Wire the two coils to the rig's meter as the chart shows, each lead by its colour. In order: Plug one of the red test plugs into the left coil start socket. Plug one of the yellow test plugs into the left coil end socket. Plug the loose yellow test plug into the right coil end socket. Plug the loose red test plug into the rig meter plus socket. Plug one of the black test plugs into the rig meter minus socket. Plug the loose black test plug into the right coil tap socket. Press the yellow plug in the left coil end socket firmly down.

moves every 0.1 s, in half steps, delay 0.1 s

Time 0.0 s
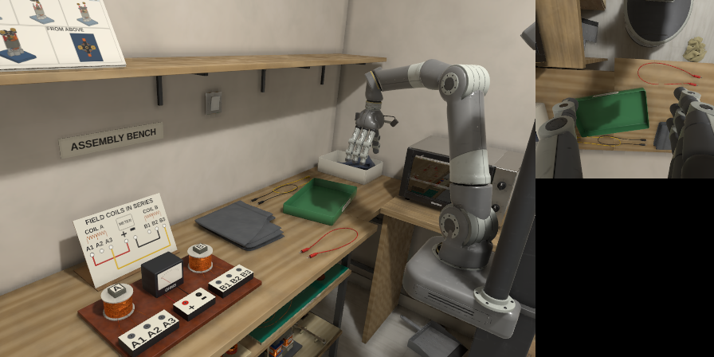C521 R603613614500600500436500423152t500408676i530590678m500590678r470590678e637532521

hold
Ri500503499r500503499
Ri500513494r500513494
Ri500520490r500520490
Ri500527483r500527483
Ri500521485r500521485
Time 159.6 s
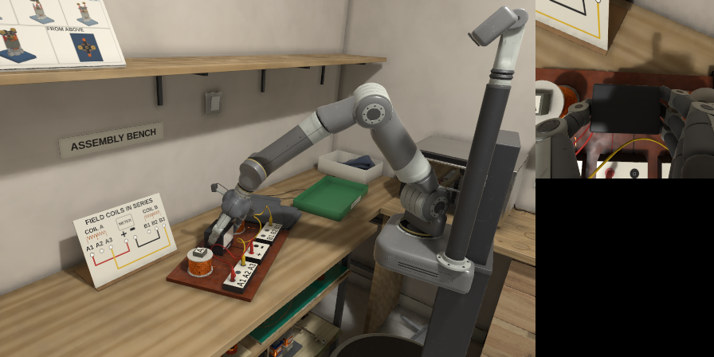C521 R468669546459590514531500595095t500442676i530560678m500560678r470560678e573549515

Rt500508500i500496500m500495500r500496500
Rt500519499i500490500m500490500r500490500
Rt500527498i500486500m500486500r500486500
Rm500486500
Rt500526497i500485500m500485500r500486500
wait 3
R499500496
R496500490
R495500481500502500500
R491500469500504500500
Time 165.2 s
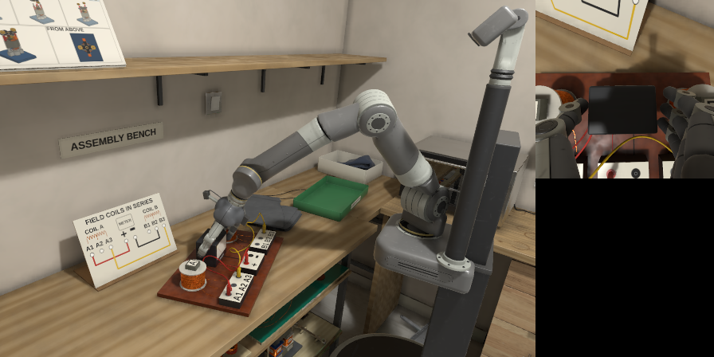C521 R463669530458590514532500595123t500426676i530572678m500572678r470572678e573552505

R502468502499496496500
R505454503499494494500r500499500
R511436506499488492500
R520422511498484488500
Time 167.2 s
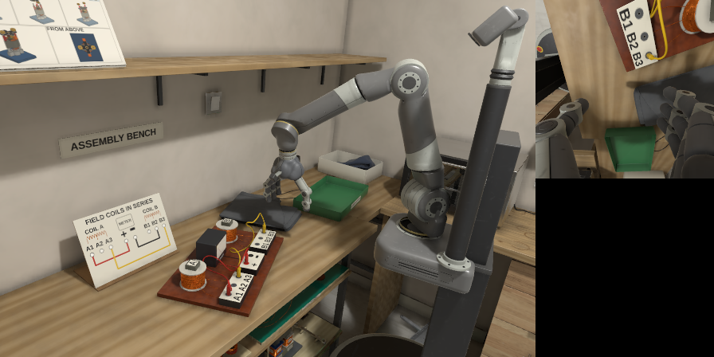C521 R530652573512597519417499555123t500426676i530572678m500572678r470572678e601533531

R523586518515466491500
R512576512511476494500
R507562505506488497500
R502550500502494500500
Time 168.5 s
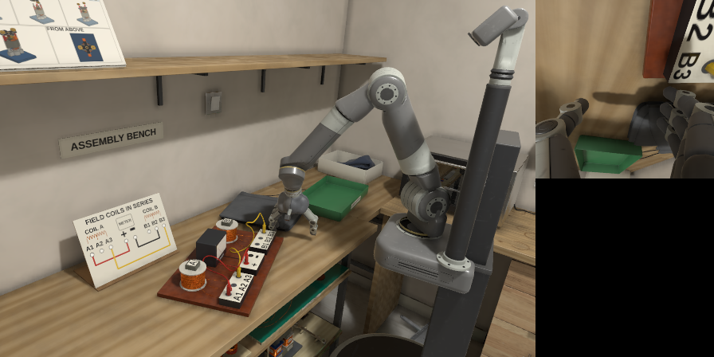C521 R534678577511594532406500533123t500426676i530572678m500572678r470572678e586539528

R499500492
R498500488502500500500
R499500482
R498502478500502500500
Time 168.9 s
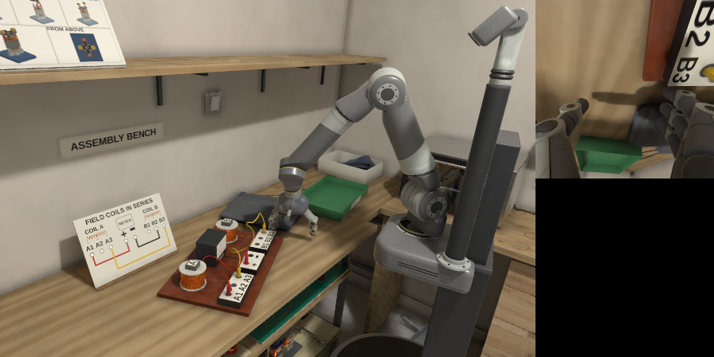C521 R534678575512594533406500533123t500426676i530572678m500572678r470572678e587539526

R498502474
R496500466500502500500
R495500456
R491500447500496500500i500497501
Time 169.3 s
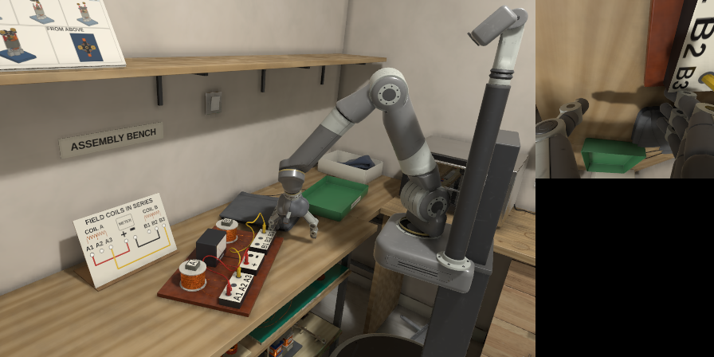C521 R535678571513594532408500540123t500426676i530575677m500572678r470572678e586539525

R488500437498490500500i500494501
R484500430i500492501
R480500424498478500500i500490501
R477498419498474498500i500488502
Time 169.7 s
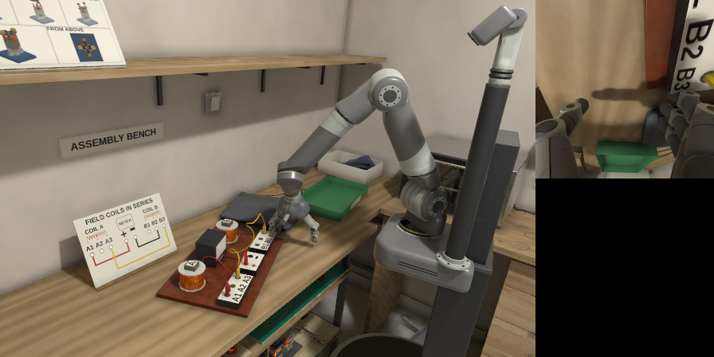C521 R536678566517593531413499550122t500426676i530579677m500572678r470572678e586540522

R474498415496470499500i500487502
R472500415i500486502
R472500417496464501500i500485502
R470500416496464499500i500484502
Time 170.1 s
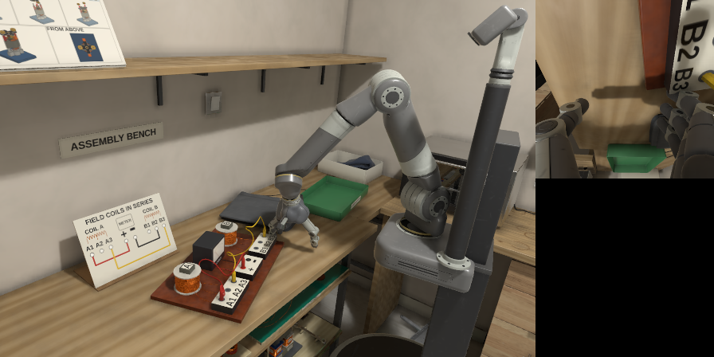C521 R535678558518593531417498555122t500426676i530577677m500572678r470572678e586540519

R470500416496464499500
R468500416i500484501
R466500416495462497500i500484501
R466500418495462497500i500484501
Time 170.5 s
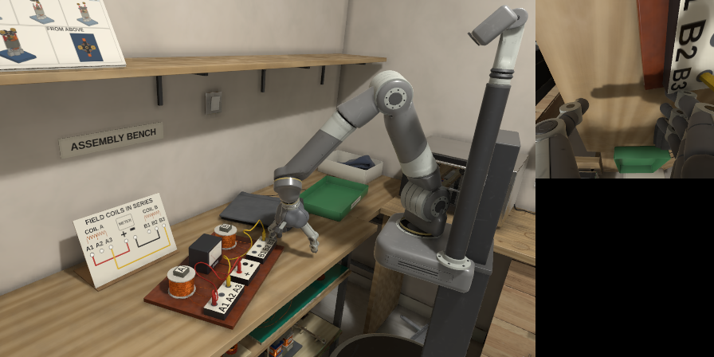C521 R534678550519593531419497558123t500426676i530573678m500572678r470572678e585541516

R467500422
R466500427494460499500
R467500434
R470500442
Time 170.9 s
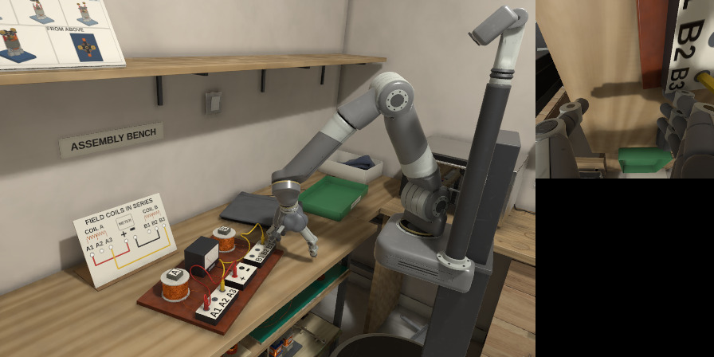C521 R533678544519593530420497559123t500426676i530570679m500572678r470572678e585541514

hold
Ri500489500
Ri500490500
R475502458495464497500i500492500
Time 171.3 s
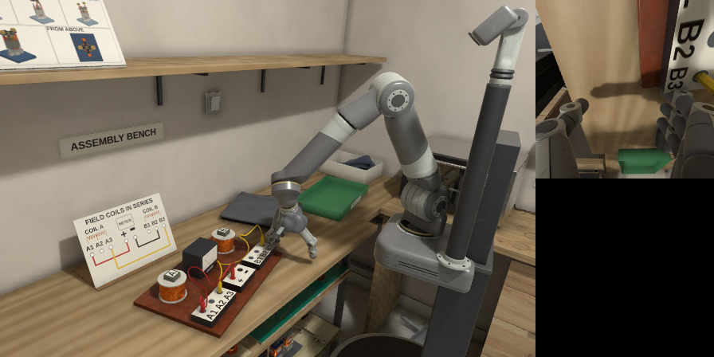C521 R532678543518593530418497558123t500426676i530567679m500572678r470572678e586541514

Ri500494500
Ri500495500
R478502465i500497499
Ri500498499
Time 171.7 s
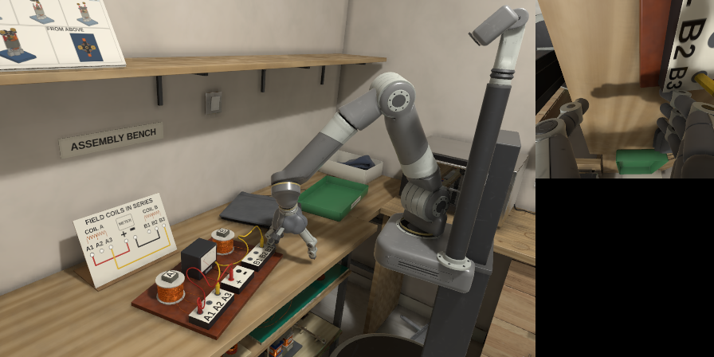C521 R531678541517594531417497555123t500426676i530566679m500572678r470572678e586541514

R481502469i500500499
Ri500501500
Ri500502500
Ri500503500
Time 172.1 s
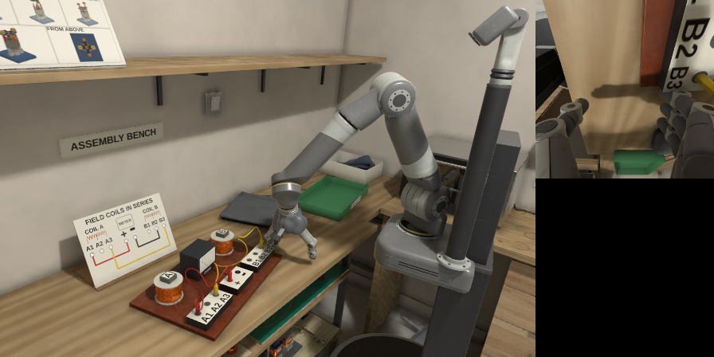C521 R531678540517594531415498553123t500426676i530566679m500572678r470572678e586541514

Ri500504499
Ri500505499
Ri500507499
Ri500508498
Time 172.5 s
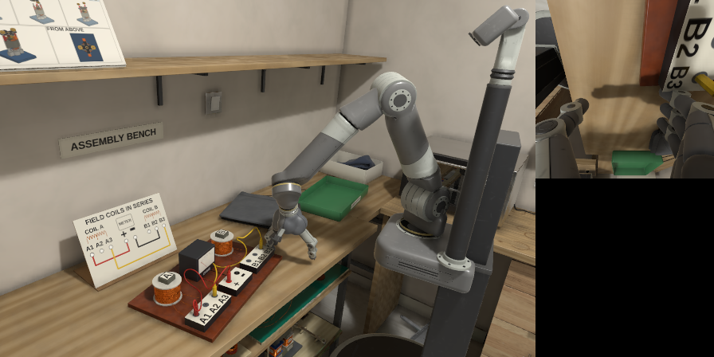C521 R531678540516594531414498551123t500426676i530565679m500572678r470572678e586541514

Ri500509498
Ri500510498
Ri500510498
Ri500511498
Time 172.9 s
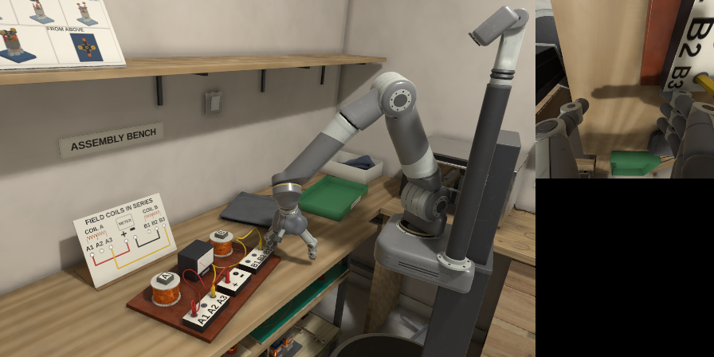C521 R531678539516594531413498549123t500426676i530567679m500572678r470572678e586541514

Ri500512498
hold
Ri500512497
Ri500512497
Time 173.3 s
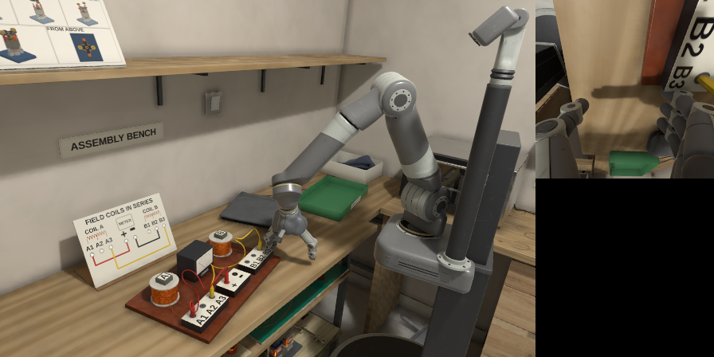C521 R530678539515594531412498548122t500426676i530569679m500572678r470572678e587541514

hold
hold
Ri500511497
Ri500511497
hold
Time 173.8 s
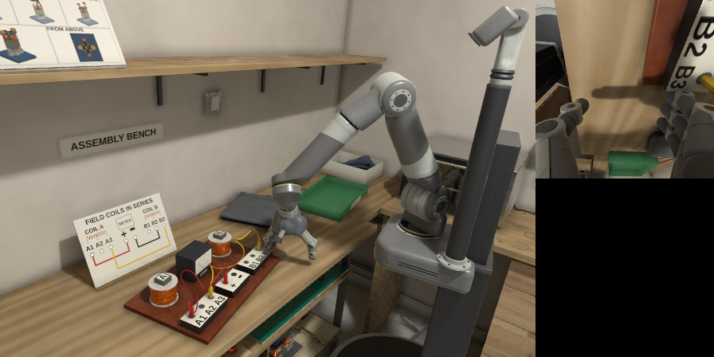C521 R530678538515594531412499547122t500426676i530572678m500572678r470572678e586541514

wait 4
Ri500508498
hold
Ri500507499
hold
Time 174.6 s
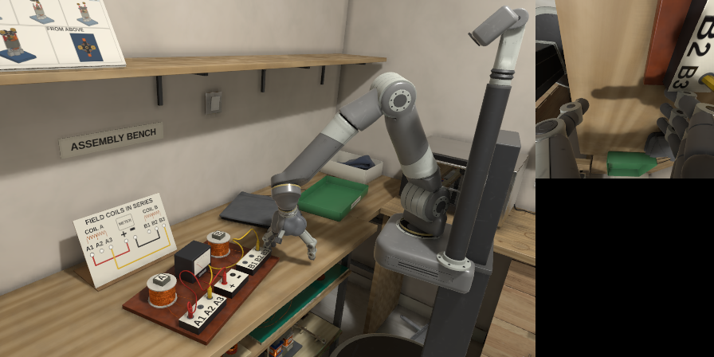C521 R530678538515594531411499546122t500426676i530574678m500572678r470572678e586541514

Ri500506499
Ri500504499
hold
Ri500503499
R495500495i500502499
R494500491
R493502485i500501500
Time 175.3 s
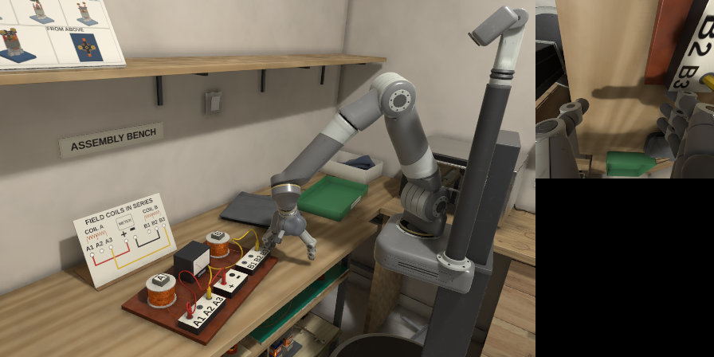C521 R529678538515594531411499546122t500426676i530574677m500572678r470572678e586541513

R492502475i500501500
R490500465498496500500i500500501
R487500456i500499500
R483502448500492498500i500498500
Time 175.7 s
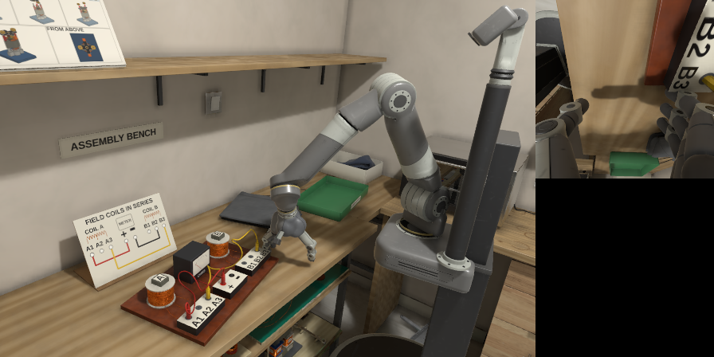C521 R529678535516594530414499550122t500426676i530575678m500572678r470572678e586542512

R479502436i500497500
R476500429i500496500
R471500422i500494501
R468500416494472499500i500492501e502508473
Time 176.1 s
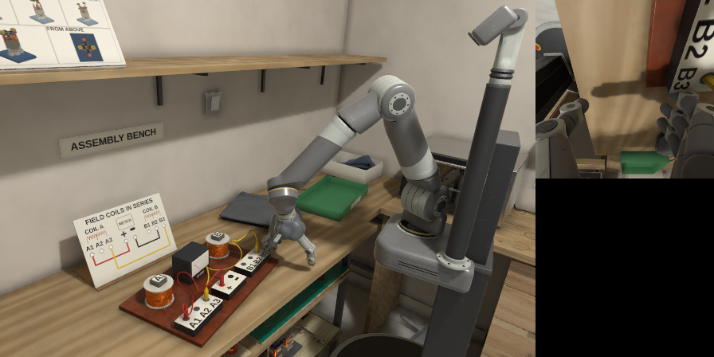C521 R529678530520593531419498559122t500426676i530578677m500572678r470572678e584544509

R465500410i500490501
R463500411i500489501
R461500413494460499500i500488501
R462500415494460499500i500489501
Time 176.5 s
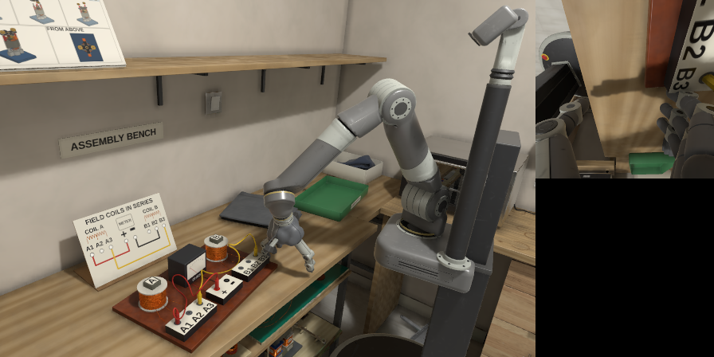C521 R528678522521593530422498563122t500426676i530575677m500572678r470572678e583546505

R461502413494460499500i500489501
R459502411
R458500414491460497500i500490501
R458500414i500490501
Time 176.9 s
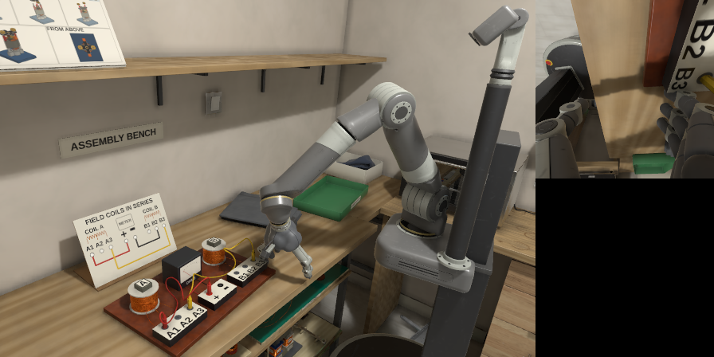C521 R525678514521593530423497564123t500426676i530572678m500572678r470572678e582548501

R455502412
R453502410491458497500
R453504412i500494500
R457504420491458497500i500496500
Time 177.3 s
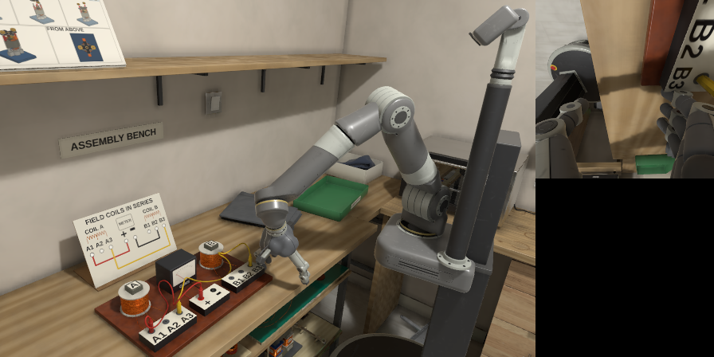C521 R522678506522593530424497565123t500426676i530568679m500572678r470572678e580550498

R457504424
R460504430i500499499
R461504437i500500499
R464504443i500501499
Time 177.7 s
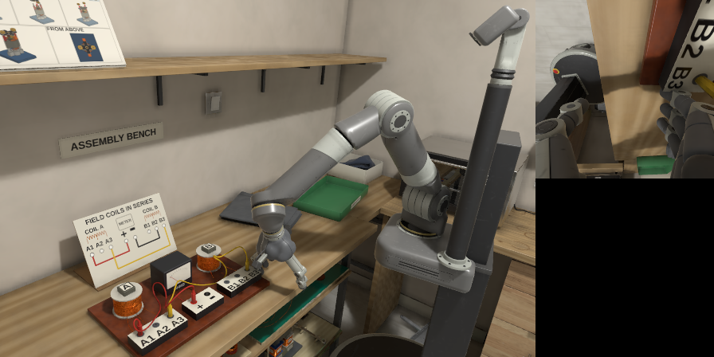C521 R520678501521593530424496565123t500426676i530566679m500572678r470572678e579552496

Ri500503499
R471504458491462495500i500504498
R477504469493468495500i500505498
R488504486493474497500i500506498
